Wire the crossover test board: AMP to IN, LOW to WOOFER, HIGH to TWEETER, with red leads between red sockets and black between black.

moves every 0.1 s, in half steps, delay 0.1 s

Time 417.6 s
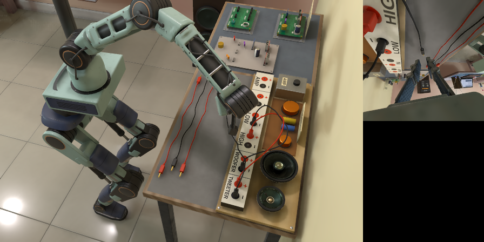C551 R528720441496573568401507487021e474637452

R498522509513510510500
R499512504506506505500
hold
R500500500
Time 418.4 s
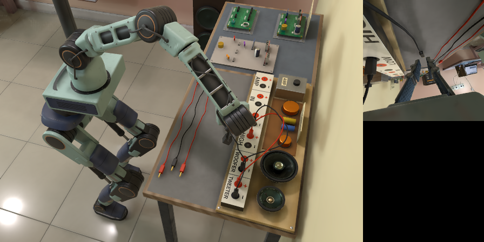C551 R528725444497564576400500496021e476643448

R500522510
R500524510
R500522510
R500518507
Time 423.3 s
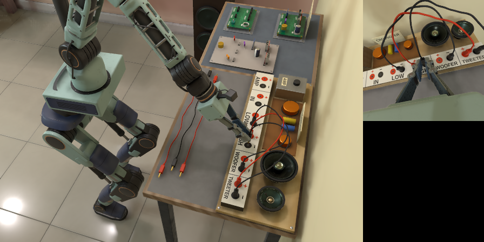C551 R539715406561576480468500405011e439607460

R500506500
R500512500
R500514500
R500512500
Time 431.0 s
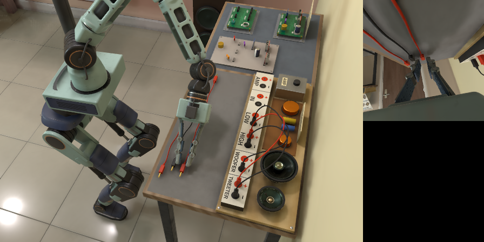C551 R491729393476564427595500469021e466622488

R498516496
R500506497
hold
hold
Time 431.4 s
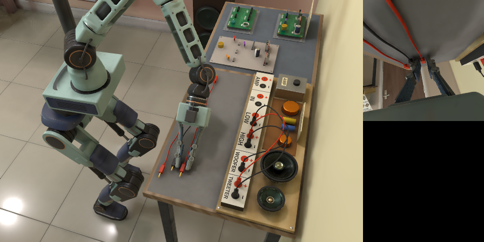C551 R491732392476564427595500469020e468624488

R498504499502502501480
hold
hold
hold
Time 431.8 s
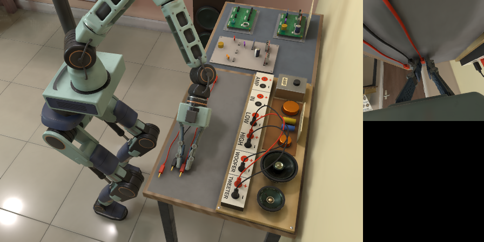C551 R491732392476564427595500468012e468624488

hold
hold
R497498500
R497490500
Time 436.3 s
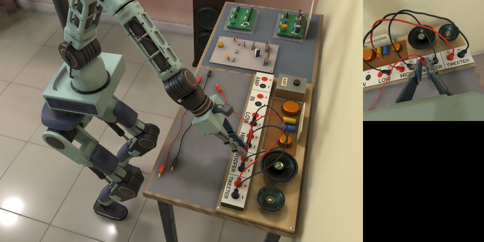C551 R535716393561577479468500405011e439609454

R498514499
R500514500
R499510502
hold
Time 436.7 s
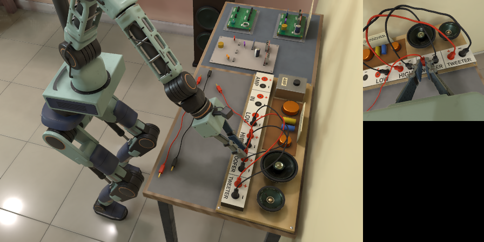C551 R534718393561576479468500405011e439610452

hold
R500514500
R500522500
R497528500
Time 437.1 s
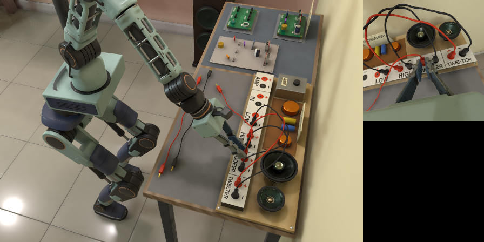C551 R534719393561576479468500405011e439610451

R495530504
R493536502
R490542503
R490544503
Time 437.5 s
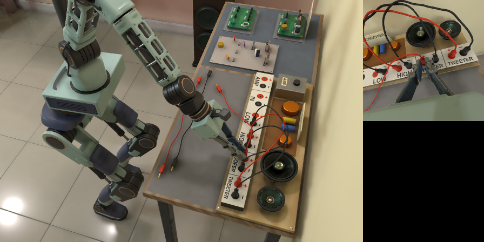C551 R534721393563575478468499405011e438611447

R492538504
R495524504
R499512502
R500504500
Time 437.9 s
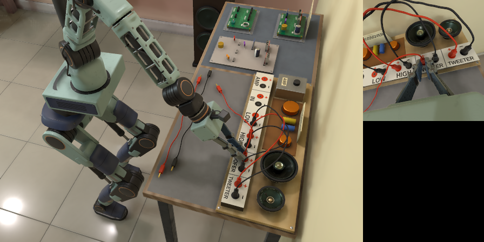C551 R534721393563575479468500405011e437611446

R502498501
R500496500
hold
R499496502
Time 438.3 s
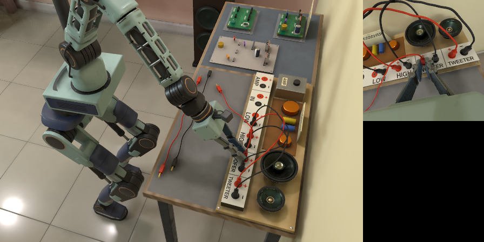C551 R535721393561577479468500405011e440611450

hold
R500500500
hold
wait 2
R500500500500500500510
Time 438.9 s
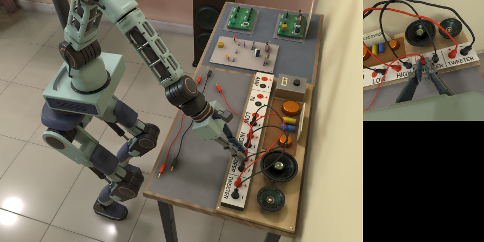C551 R535721393561577479468500405011e440611450

R500500500500500500509
hold
hold
hold
R496496502
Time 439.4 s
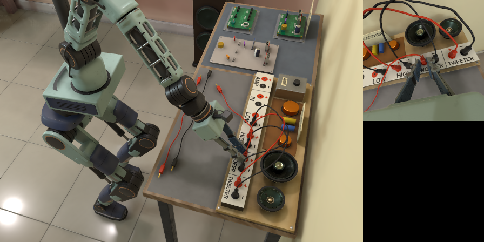C551 R535721393561577479468500405021e440611450

R492492504
R486486505
R480482507
R473474512505504504500
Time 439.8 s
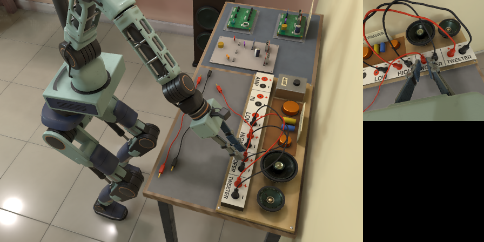C551 R532719394561577479468500405021e438610451

R470468517511508508500
R472466531519512512500
R475464544525518516500
R482464554527520520500
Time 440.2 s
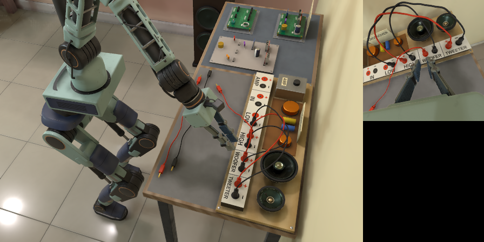C551 R526712399555582484461508408021e436606460

R487466558527520520500
R491470558527520520500
R493474560527520520500
R496478562527520520500
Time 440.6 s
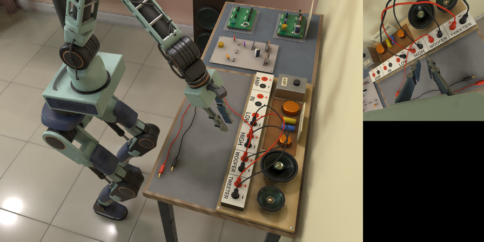C551 R523705412540592494446518418021e435604468

R496482565529520522500
R498488566530520520500
R499496564528518519500
R500500567528518519500
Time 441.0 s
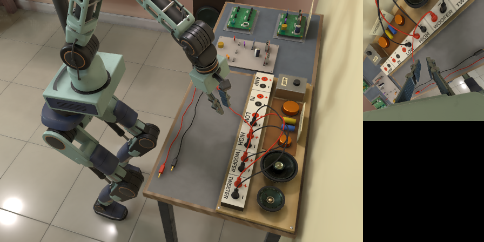C551 R522701426525596510431525432021e438605470

R502504567528520519500
R504508565528520519500
R502516564528518519500
R502520564528518519500
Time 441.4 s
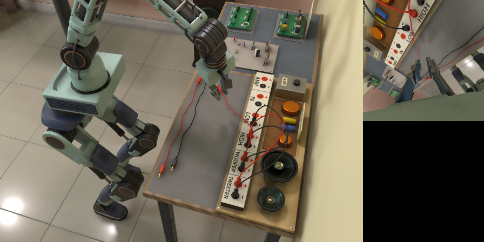C551 R522702440514595527418526449021e444608470

R502522564527520518500
R503524562527520518500
R502528564528520519500
R503532562528520519500
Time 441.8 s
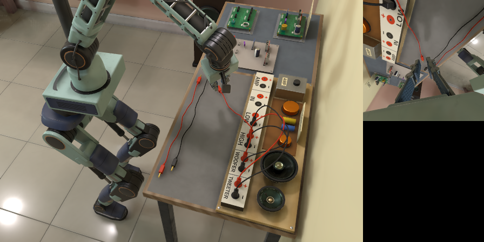C551 R522707455506589544408522467021e451611469

R502532561528518519500
R501538556528518519500
R500544553528520519500
R499546542528520519500
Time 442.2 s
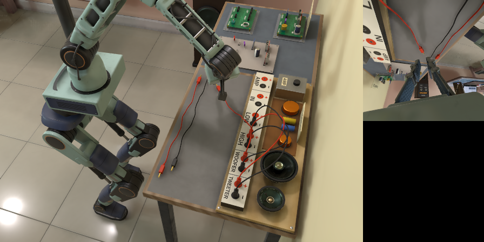C551 R523715467501579562402513484021e458617467

R500544527527520518500
R501538516522516514500
R499526512517512510500
R499512504508506506500
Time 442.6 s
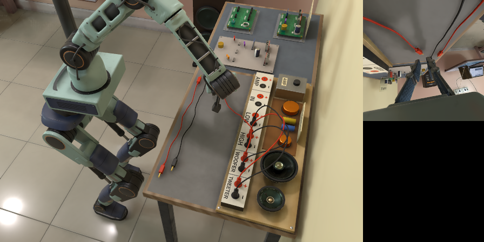C551 R523724473500566575400502499021e466624462

R499504502
R500500500500500500500
hold
hold
R502496497500494500500
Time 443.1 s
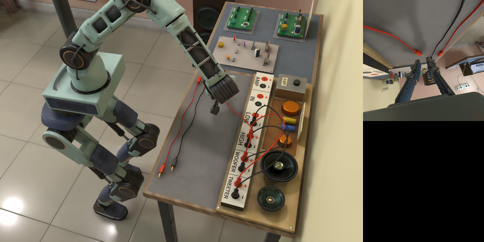C551 R523725474501564577400500501021e467626461

R506494495500488500500
R509494494500480500500
R510496493500472500500
R512500491500470500500e533540500
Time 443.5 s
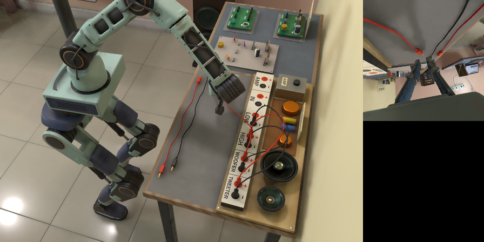C551 R524724473494564576400500492021e469629460

R510504493500470500500
R511506496500474500500
R508508496500482500500
R504506498500490500500
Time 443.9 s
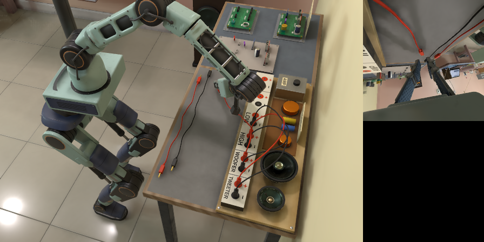C551 R526724471477565573405500470021e476638460

hold
hold
hold
R498510499
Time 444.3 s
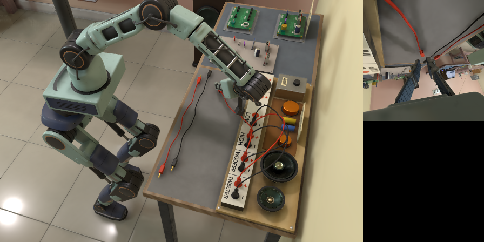C551 R527725471474565572406500466021e478640460

R498520499
R498524503
R498524509
R498522509
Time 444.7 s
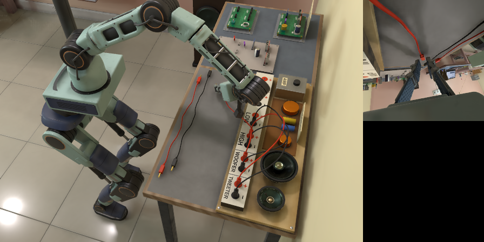C551 R526729471474564572406500466021e478641459

R498518506
R498510503
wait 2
R500504500500500500480
hold
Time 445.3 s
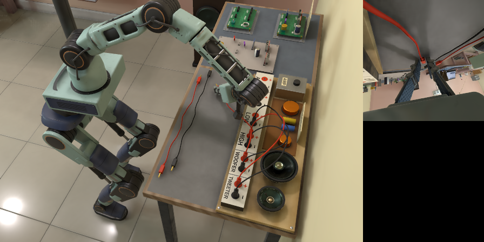C551 R526732472474564572406500466020e479642459

hold
R502504501
hold
hold
